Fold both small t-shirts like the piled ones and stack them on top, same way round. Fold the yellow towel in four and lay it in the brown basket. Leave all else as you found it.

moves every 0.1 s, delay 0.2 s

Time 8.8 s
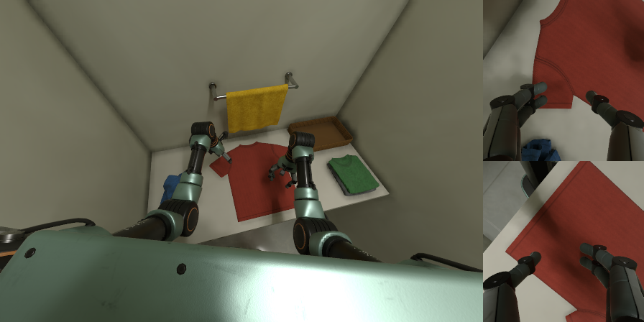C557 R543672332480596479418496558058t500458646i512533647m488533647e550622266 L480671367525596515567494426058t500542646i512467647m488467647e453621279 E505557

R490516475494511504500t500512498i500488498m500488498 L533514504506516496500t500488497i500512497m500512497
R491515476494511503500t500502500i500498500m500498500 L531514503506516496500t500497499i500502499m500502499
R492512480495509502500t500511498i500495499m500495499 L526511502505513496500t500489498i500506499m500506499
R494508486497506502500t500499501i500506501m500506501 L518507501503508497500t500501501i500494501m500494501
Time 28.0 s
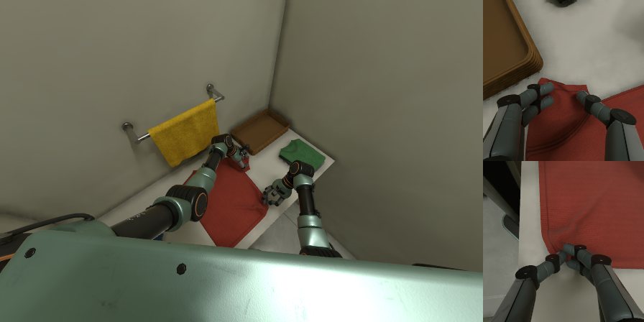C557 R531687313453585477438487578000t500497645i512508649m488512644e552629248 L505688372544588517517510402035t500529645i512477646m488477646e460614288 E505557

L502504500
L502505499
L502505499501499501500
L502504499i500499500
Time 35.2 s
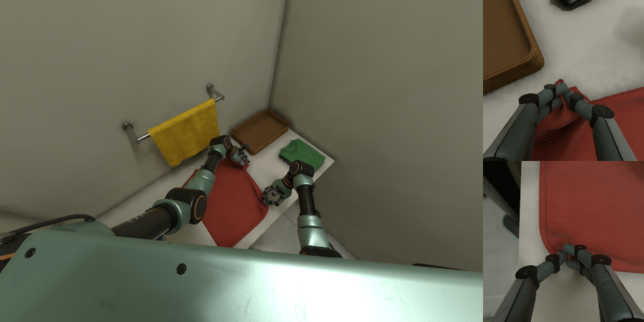C557 R531687313453585477438487578000t500497645i512508649m488512644e552629248 L505688372547586518523508403000t500507646i512498648m488493648e459615286 E505557

hold
hold
hold
hold
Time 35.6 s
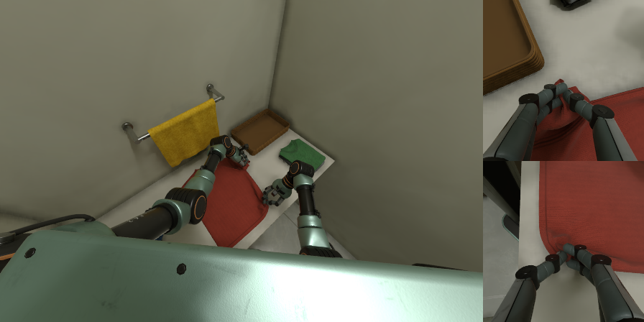C557 R531687313453585477438487578000t500497645i512508649m488512644e552629248 L505688372547586518523508403000t500507646i512498648m488493648e459615286 E505557

hold
hold
hold
hold
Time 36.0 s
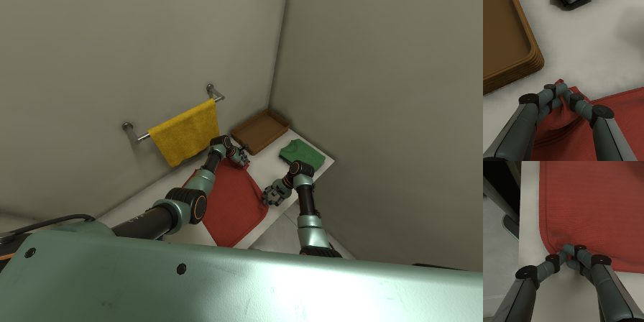C557 R531687313453585477438487578000t500497645i512508649m488512644e552629248 L505688372547586518523508403000t500507646i512498648m488493648e459615286 E505557

hold
hold
hold
hold
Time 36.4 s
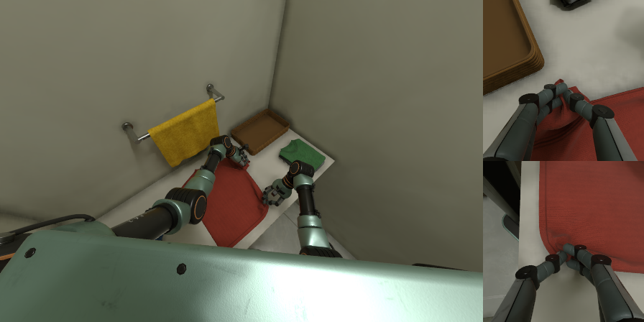C557 R531687313453585477438487578000t500497645i512508649m488512644e552629248 L505688372547586518523508403000t500507646i512498648m488493648e459615286 E505557

hold
hold
hold
hold
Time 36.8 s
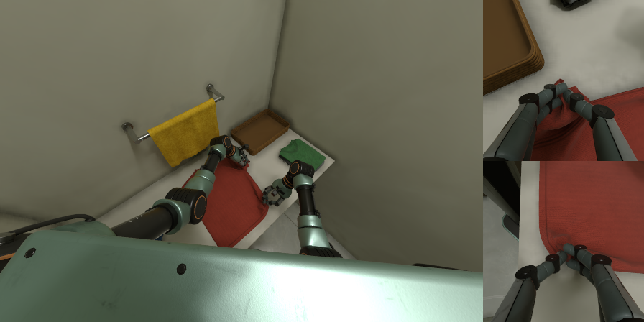C557 R531687313453585477438487578000t500497645i512508649m488512644e552629248 L505688372547586518523508403000t500507646i512498648m488493648e459615286 E505557

hold
hold
hold
hold
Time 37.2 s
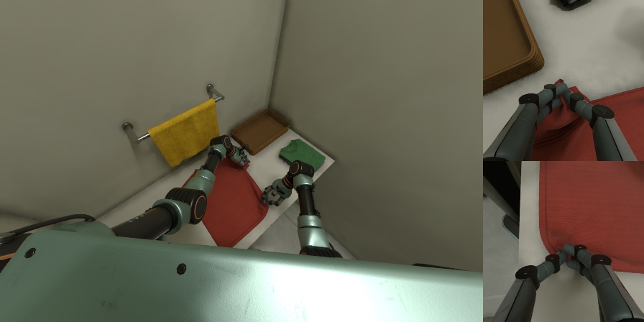C557 R531687313453585477438487578000t500497645i512508649m488512644e552629248 L505688372547586518523508403000t500507646i512498648m488493648e459615286 E505557

hold
hold
hold
hold
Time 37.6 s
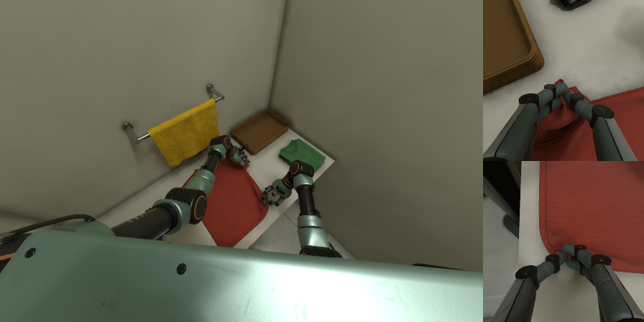C557 R531687313453585477438487578000t500497645i512508649m488512644e552629248 L505688372547586518523508403000t500507646i512498648m488493648e459615286 E505557

hold
hold
hold
hold
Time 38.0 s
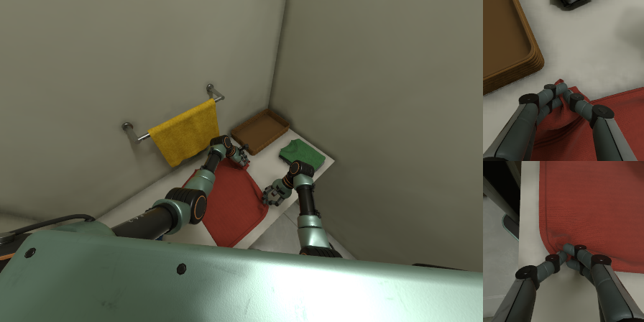C557 R531687313453585477438487578000t500497645i512508649m488512644e552629248 L505688372547586518523508403000t500507646i512498648m488493648e459615286 E505557

hold
hold
hold
hold
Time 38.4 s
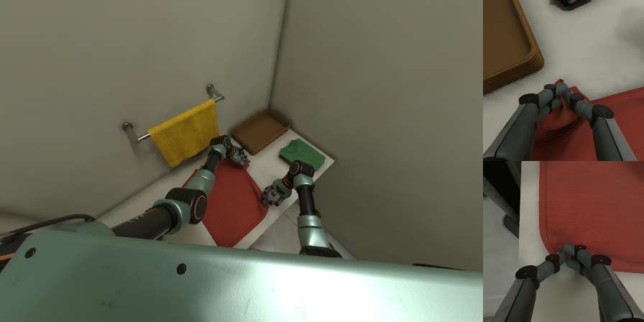C557 R531687313453585477438487578000t500497645i512508649m488512644e552629248 L505688372547586518523508403000t500507646i512498648m488493648e459615286 E505557

hold
hold
hold
hold
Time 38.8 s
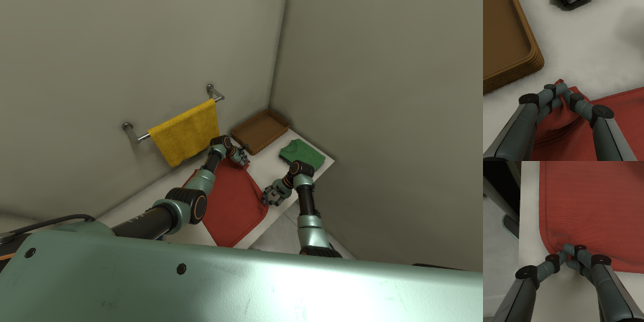C557 R531687313453585477438487578000t500497645i512508649m488512644e552629248 L505688372547586518523508403000t500507646i512498648m488493648e459615286 E505557

R499499499 L497495497499499499500
R498498498 L493491495499498499500
R497497497500500501500 L489487493498496499500
R497497496 L487484492498495498500
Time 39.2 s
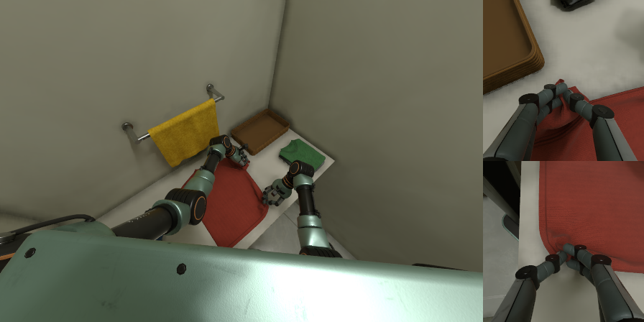C557 R530687313453585477438487578000t500497645i512508649m488512644e552629247 L504687371547586518524507403000t500507646i512498648m488493648e459615286 E505557

R496497495501500502500 L486484491497495498500
R495497495501500503500 L486485490497495499500
R495497494501501503500 L485486489497494499500
R495497494501501503500 L484488487497493499500
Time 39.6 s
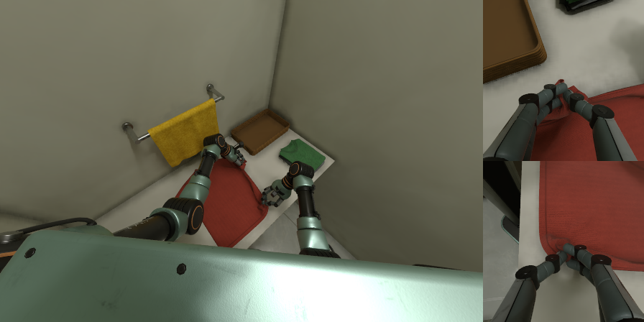C557 R529686312451584478439485578000t500497645i512508649m488512644e551629246 L499681369548586518531503405000t500507646i512498648m488493648e457619281 E505557

R494497493501501504500 L484490486497493499500
R494497494501501504500 L483491486497493500500
R494497493501501504500 L483492487497493500500
R494498493501501504500 L484492487497493500500
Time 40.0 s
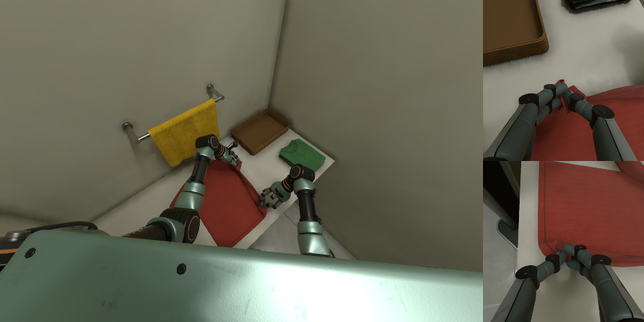C557 R527685310447582479440481578000t500497645i512508649m488512644e551629243 L493677364547586520540499408000t500507646i512498648m488493648e454623274 E505557

R493499493502501504500 L484495485496493501500
R493499493502501504500 L483497485496492502500
R492500492502501505500 L482499485496492502500
R493500492502501505500 L483501485496492502500
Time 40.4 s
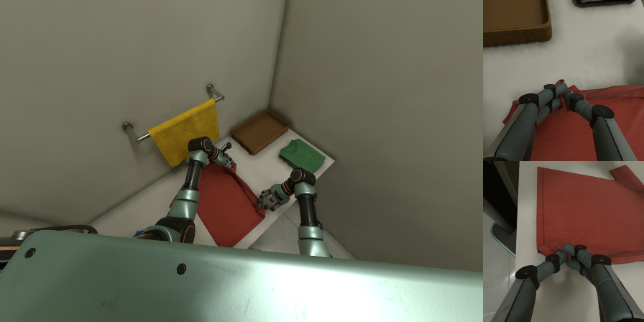C557 R524685308442580482443476578000t500497645i512508649m488512644e551630240 L486674358544588520549495413000t500507646i512498648m488493648e451626268 E505557

R493502492501501504500 L484503486496491503500
R493502493501501503500 L484505487496491503500
R493503493502501504500 L484507486495491504500
R493503492502501504500 L485507486495492504500
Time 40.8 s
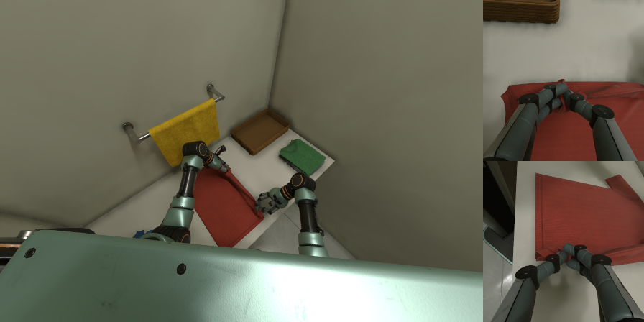C557 R521685305437576484445471579000t500497645i512508649m488512644e551630236 L479675353538590520560493420000t500507646i512498648m488493648e448628263 E505557

R494503492502501503500 L485508486495492504500
R493502493502501503500 L485507487496492504500
R494502494502500503500 L488506489497493503500
R496502496502500502500 L492504492498495503500
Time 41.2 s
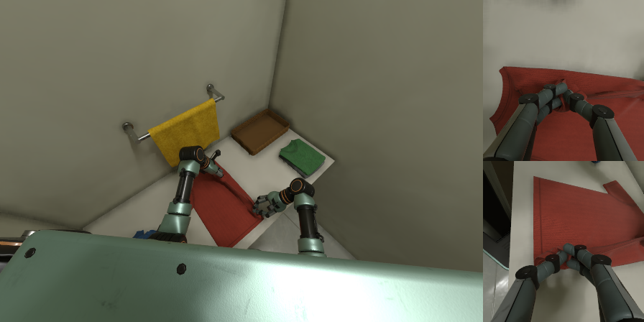C557 R518687302434574487448467579000t500497645i512508649m488512644e550630232 L472679348531593518569491429000t500507646i512497648m488493648e446629258 E505557

L495502496
hold
hold
R500499499
